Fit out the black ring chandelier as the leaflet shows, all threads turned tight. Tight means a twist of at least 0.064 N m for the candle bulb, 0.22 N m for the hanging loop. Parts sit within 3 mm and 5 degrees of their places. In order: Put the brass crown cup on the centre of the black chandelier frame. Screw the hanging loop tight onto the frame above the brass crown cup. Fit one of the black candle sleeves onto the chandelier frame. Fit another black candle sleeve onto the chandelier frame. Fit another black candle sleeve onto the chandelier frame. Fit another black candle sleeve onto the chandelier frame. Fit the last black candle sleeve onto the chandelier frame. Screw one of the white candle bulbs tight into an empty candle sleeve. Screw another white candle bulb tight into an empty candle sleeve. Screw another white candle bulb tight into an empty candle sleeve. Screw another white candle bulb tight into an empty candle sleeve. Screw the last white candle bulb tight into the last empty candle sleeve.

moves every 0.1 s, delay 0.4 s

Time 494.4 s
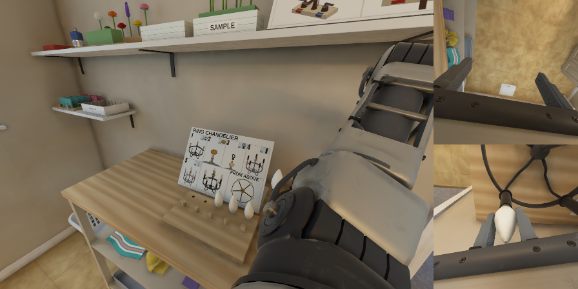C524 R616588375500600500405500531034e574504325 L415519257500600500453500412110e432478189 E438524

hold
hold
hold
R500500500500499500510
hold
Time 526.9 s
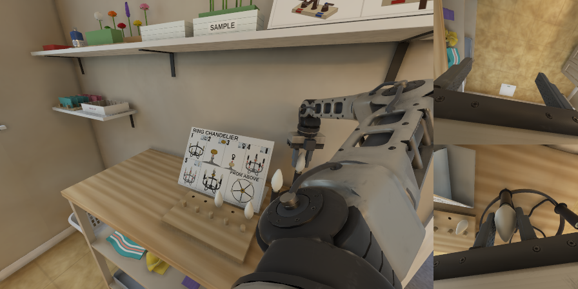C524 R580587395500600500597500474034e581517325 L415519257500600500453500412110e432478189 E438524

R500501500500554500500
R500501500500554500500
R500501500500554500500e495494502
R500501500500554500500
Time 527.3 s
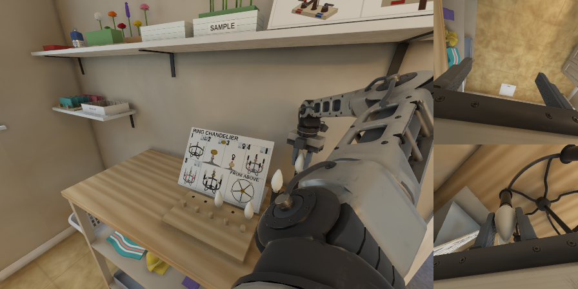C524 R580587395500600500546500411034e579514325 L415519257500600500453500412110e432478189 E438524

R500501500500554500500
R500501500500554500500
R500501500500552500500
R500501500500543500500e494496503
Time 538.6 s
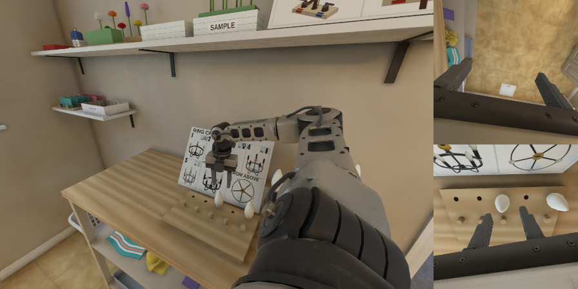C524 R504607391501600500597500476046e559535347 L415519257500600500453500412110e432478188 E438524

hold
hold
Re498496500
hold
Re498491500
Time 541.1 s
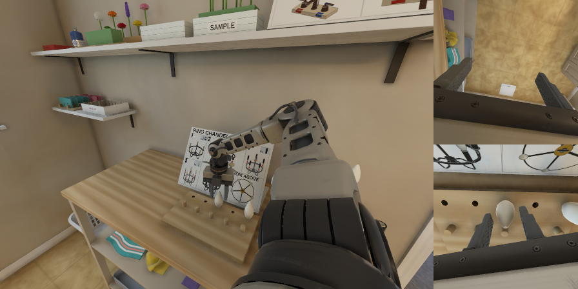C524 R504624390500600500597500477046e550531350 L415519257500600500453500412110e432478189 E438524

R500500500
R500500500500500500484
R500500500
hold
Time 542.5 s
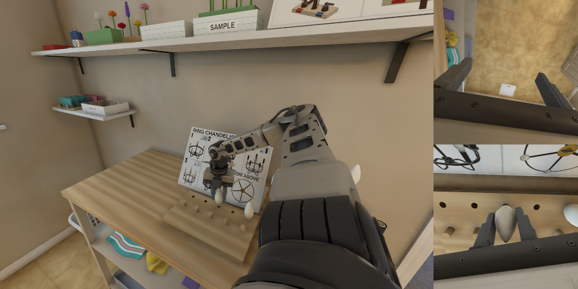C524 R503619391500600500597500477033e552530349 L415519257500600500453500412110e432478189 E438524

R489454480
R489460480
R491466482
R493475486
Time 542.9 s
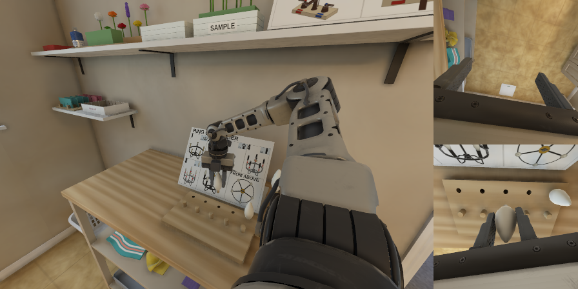C524 R502599387500600501597500477033e552514345 L415519257500600500453500412110e432478189 E438524

R494483491
R497491496
hold
hold
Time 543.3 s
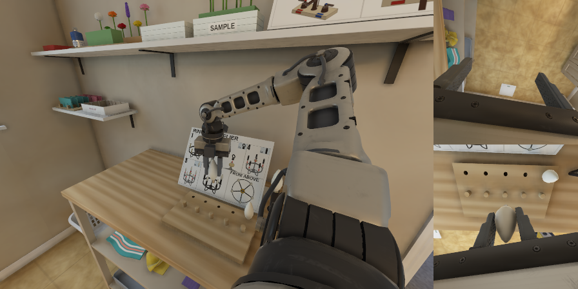C524 R498583379500600501597500477033e553504340 L415519257500600500453500412110e432478189 E438524

hold
B493500500
B480500500
R502499499500500501500 B465500500
B453500500
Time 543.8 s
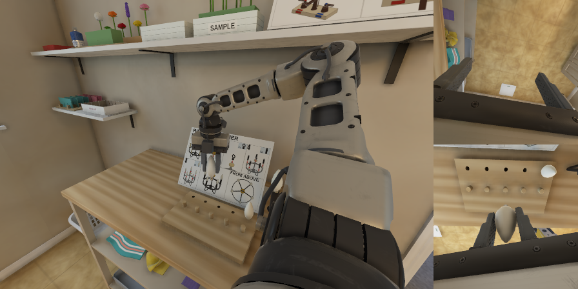C524 R497581378500600500597500477033e553503339 L415519257500600500453500412110e432478188 E438524

B446500500
B444500501
B446500501
B452500500
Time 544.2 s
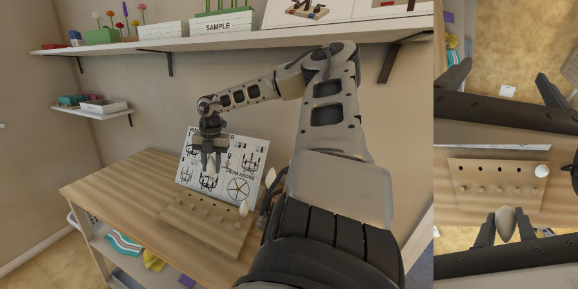C525 R497581378500600500597500477033e557503337 L415519257500600500453500412110e435478187 E438524

B462500500
B476500500
hold
hold
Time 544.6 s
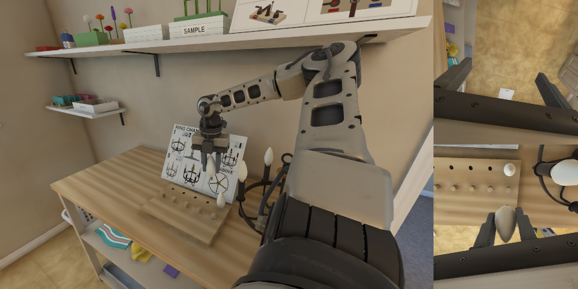C524 R497581378500600500597501477033e556503338 L415519257500600500453500412110e434478188 E438524

hold
hold
hold
R500500499
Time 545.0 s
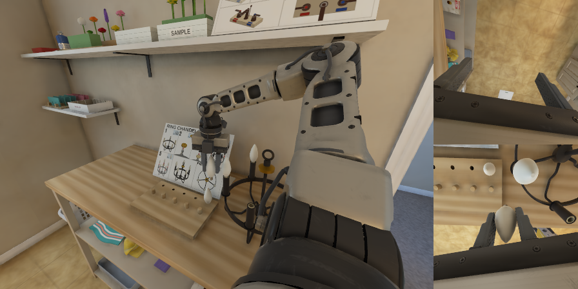C524 R497581378499600500597501477033e553503339 L415519257500600500453500412110e431478189 E438524

hold
hold
hold
R505499496500492500500
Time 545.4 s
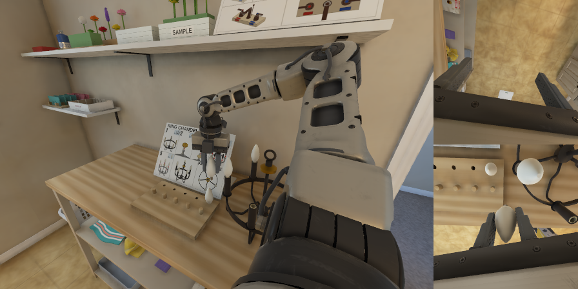C524 R497581378500600500597500477033e553503339 L415519257500600500453500412110e432478189 E438524

R511498491500482500500
R516496486500472500500
R521496483500465500500
R523496481500460500500
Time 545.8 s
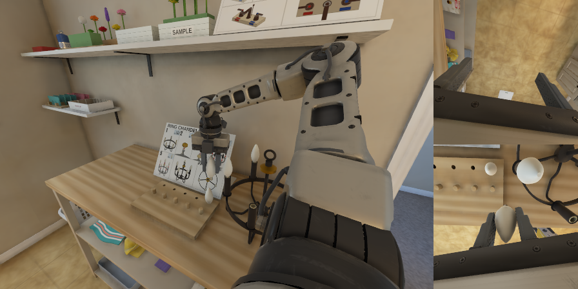C524 R497581377500600500598500479033e555503338 L415519257500600500453500412110e432478188 E438524

R523495480500458500500
R524495479500458499500
R524495479500458499500
R524495480500457500500
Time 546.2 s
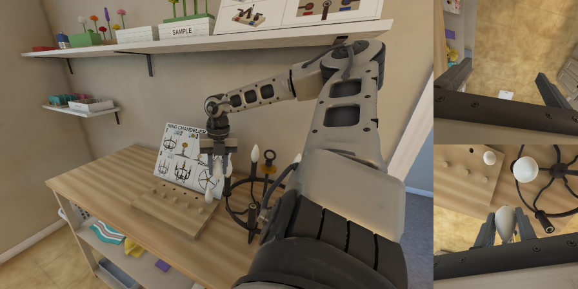C524 R505580371499600500597501524033e564503332 L415519257500600500453500412110e432478189 E438524

R524495480500457500500
R523496479500458499500
R522497480500460499500
R518501485499464500500
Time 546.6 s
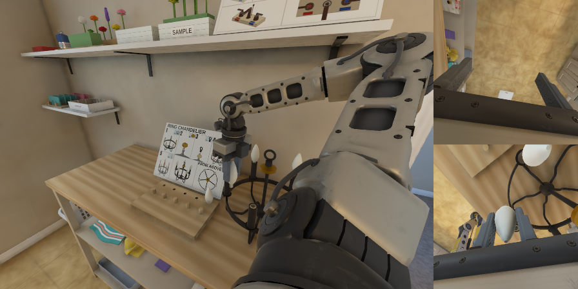C524 R515577361500600500562500578033e575502322 L415519257500600500453500412110e432478189 E438524

R513507489499468500500
R508512494500475500500
R503514498500483500500
R500509500500491499500
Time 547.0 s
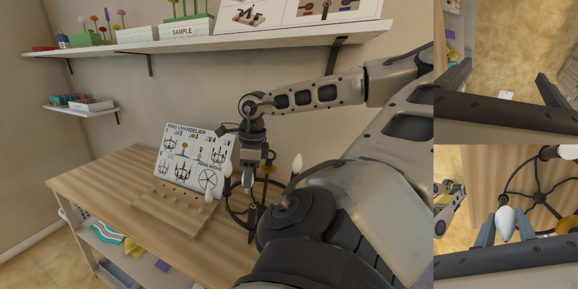C524 R525576353500600501505499600033e584504311 L415519257500600500453500412110e432478189 E438524

hold
R500500500500500500500
hold
hold
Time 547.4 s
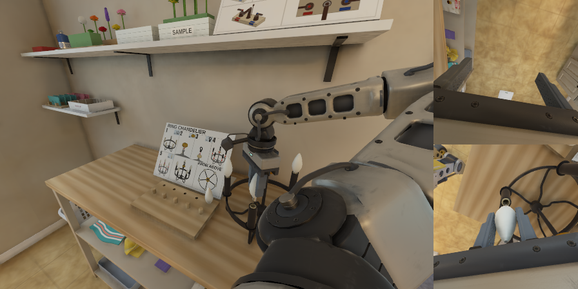C524 R528581350499600500472500596033e585507310 L415519257500600500453500412110e432478189 E438524

R500502500
R499504500
R499506500
R499506500
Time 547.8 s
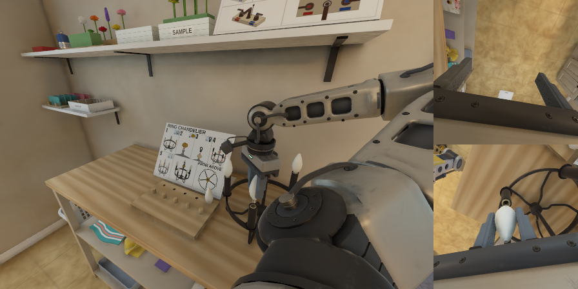C524 R528581350500600500471500596033e585507310 L415519257500600500453500412110e432478189 E438524

R500505500
R500505500
R500506500
R500505500
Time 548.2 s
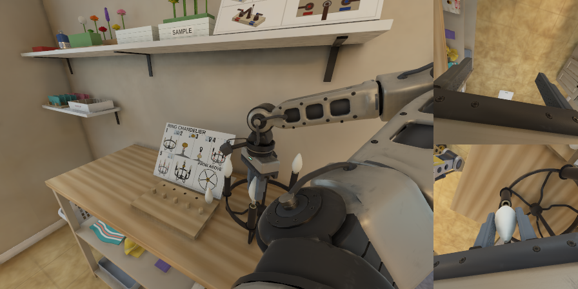C524 R528583350500600500471500596033e585507311 L415519257500600500453500412110e432478188 E438524

R500503500
hold
hold
R500500501500513500500
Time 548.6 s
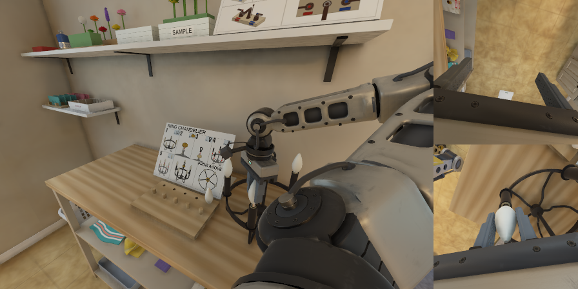C524 R528586350500600500471500596033e585508312 L415519257500600500453500412110e432478188 E438524

R500500501500527500500
R500500501500540500500
R500500500500549500500
R500500500500553500500e494489498
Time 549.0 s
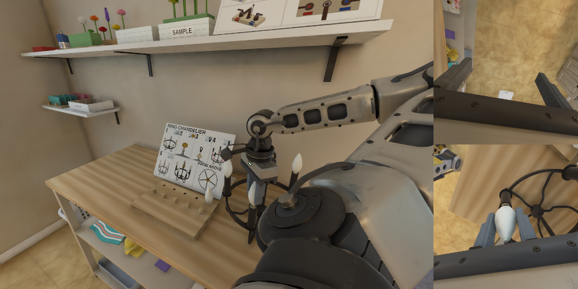C524 R528586350500600500473500596033e584507312 L415519257500600500453500412110e432478188 E438524

R500500500500555500500
R500500500500555500500
R500500500500554500500
R500500500500554500500e496493499
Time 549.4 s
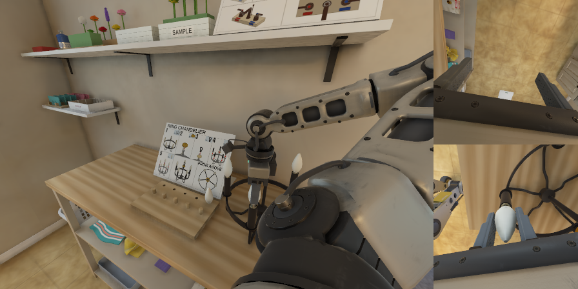C524 R528586351500600500537500593033e582502312 L415519257500600500453500412110e432478189 E438524

R500500500500554500500e500499500
R500500500500554500500e502503501
R500500500500555500500e500500500
R500500500500555500500e501501500
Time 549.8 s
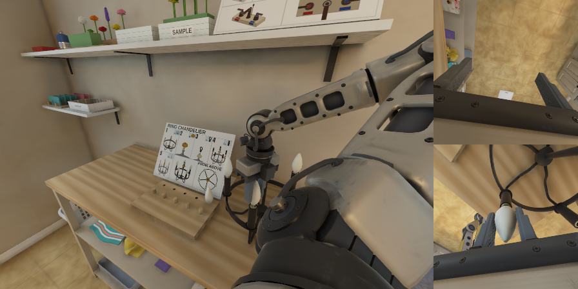C524 R528586351500600501594500535033e578497311 L415519257500600500453500412110e432478189 E438524

R500500499500554500500e499498500
R500500499500554501500e501500499
R500500499500555501500e498498499
R500500499500555500500
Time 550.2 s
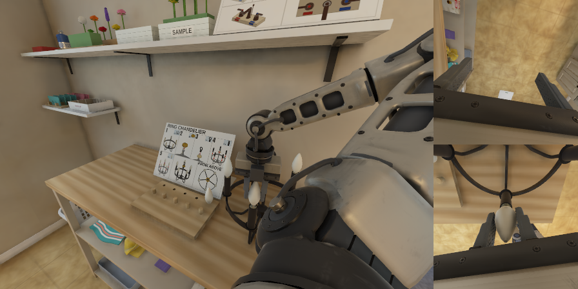C524 R528586351500600501589500454033e579498311 L415519257500600500453500412110e432478188 E438524

R499500499500552500500
R499500499500544500500e490489499
R499500500500533501500
R499500500500518501500
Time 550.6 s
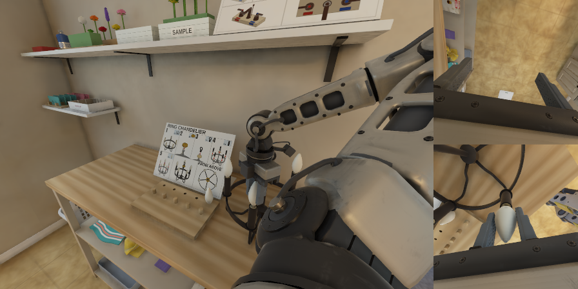C524 R528586350500600501525501403033e577495311 L415519257500600500453500412110e432478188 E438524

hold
hold
R500500500500500500510
hold
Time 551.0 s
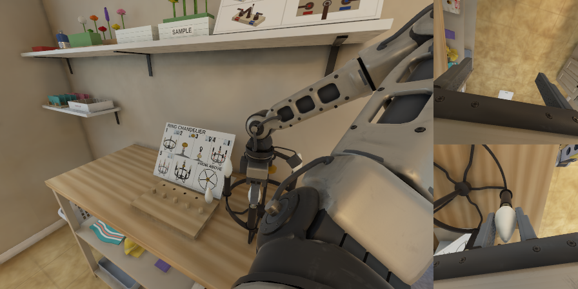C524 R528586350500600501467501406033e573491311 L415519257500600500453500412110e432478188 E438524

hold
hold
R500500500500497500500
R500500500500486500500
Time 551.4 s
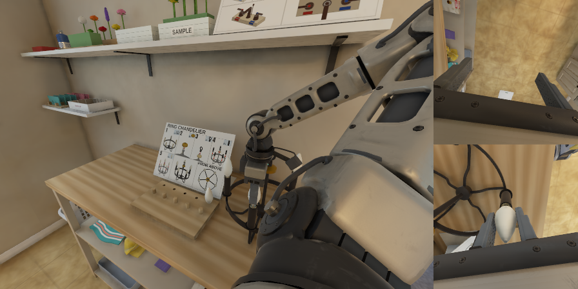C524 R528586350500600501464501407043e573491311 L415519257500600500453500412110e432478189 E438524

R499500500500473500500
R499500500500459500500
R500500501500448500500
R500500501500444500500e514518502
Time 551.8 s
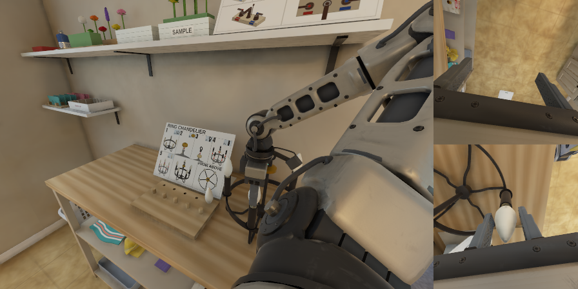C524 R528586350500600501474501404043e574492311 L415519257500600500453500412110e432478189 E438524

R500500500500443500500
R500500500500443499500
R500500500500443499500
R500500500500443500500e509515501
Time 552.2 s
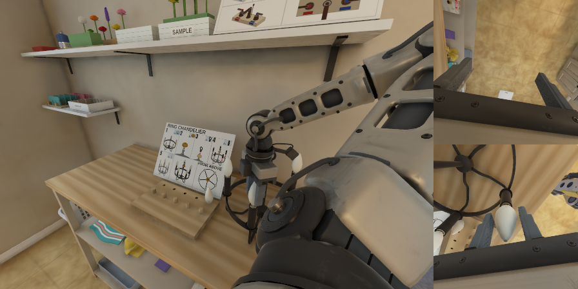C524 R528586351500600500545501411043e579498311 L415519257500600500453500412110e432478189 E438524

R500500500500443500500
R500500500500443500500
R500500499500443500500
R500500500500443500500e507513501
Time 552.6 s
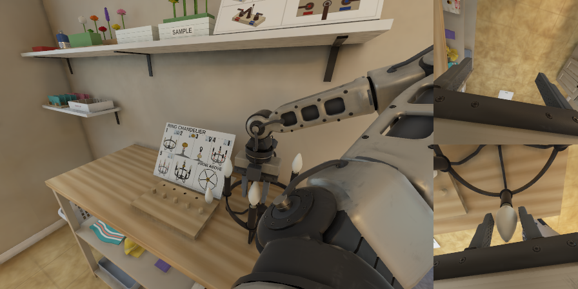C524 R528586351500600500597500477043e583505312 L415519257500600500453500412110e432478189 E438524

R500500500500443500500
R500500500500443500500
R500500500500443500500
R500500500500443500500e504511501
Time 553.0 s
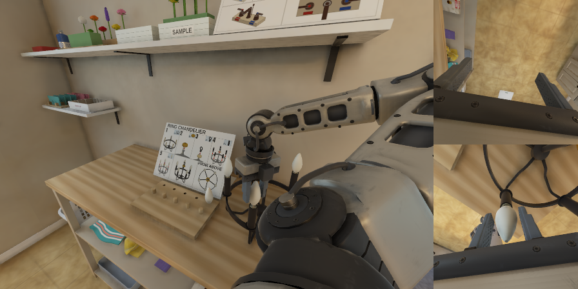C524 R528586351500600500580500560043e586510313 L415519257500600500453500412110e432478189 E438524

R500500500500443500500
R500500500500443500500
R500500500500443500500
R500500500500443500500e503510501
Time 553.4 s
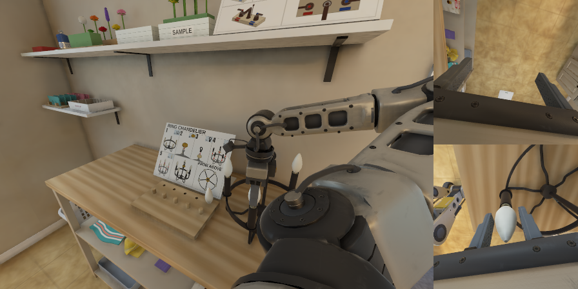C524 R528586351500600500505500600043e588515313 L415519257500600500453500412110e432478189 E438524

R500500500500443500500
R500500500500443500500
R500500500500445500500
R500500500501454500500e501508501
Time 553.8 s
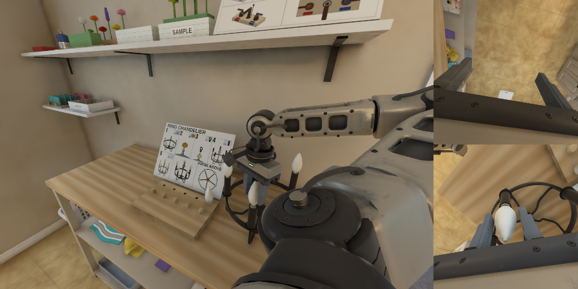C524 R528586351500600500427500568043e589518313 L415519257500600500453500412110e432478189 E438524

R500500500501465500487
R500500500500481500500
hold
hold
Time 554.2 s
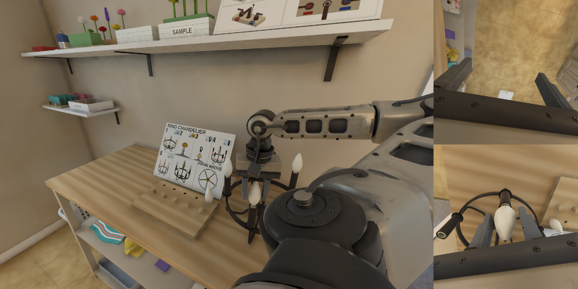C524 R528586351500600500400500494043e590521314 L415519257500600500453500412110e432478189 E438524

R500500500500500500500
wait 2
R500500500500514500500
R500500500500529500500
R500500500500542500500
R500500500500551500500e499496500
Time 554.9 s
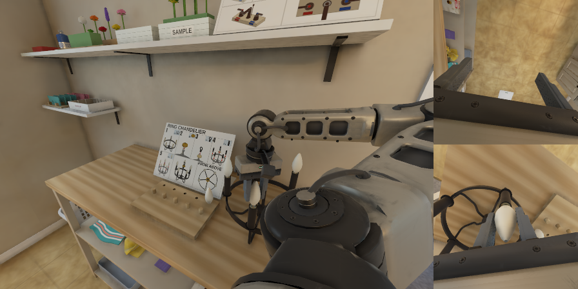C524 R528586351500600501403500477034e590522314 L415519257500600500453500412110e432478189 E438524

R500500500499556500500
R500500500499557500500
R500500500500557500500
R500500500500557500500e498494499
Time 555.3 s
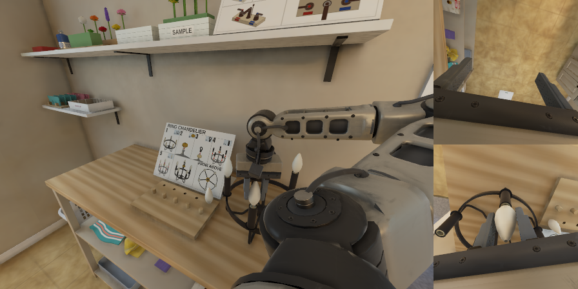C524 R528586351500600501404500527034e589520313 L415519257500600500453500412110e432478188 E438524

R500500500500557500500
R500500500500557500500
R500500500500557500500
R500500500500557500500e497492500
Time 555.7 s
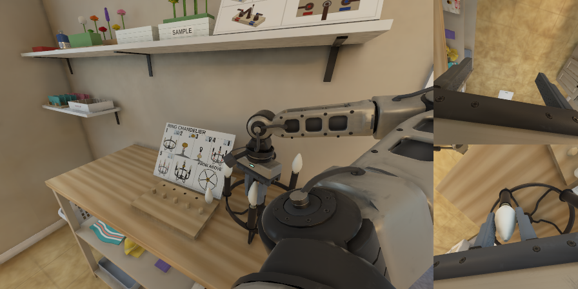C524 R528586351500600500458500591034e588516313 L415519257500600500453500412110e432478189 E438524

R500500500500557500500
R500500500500557500500
R500500500500557500500
R500500500500558500500e496491499
